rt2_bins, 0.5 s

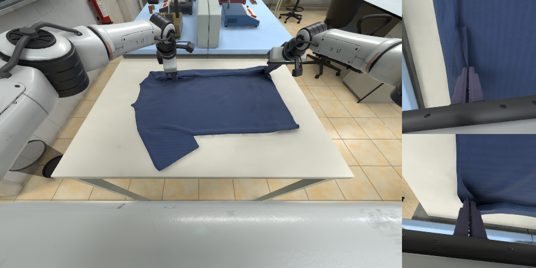R 773 -335 844, 62 0 -79, 0 100 0, 3. L 735 129 830, 42 4 -90, -90 -13 -43, 3. Base. Head 0 57. Camera 140 0 1230, 55 0 -84, 0 -100 0

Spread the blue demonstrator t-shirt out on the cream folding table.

0 119 120 137 128 128 128 250 114 126 139 123 128 137 255 128 128 128 128 128
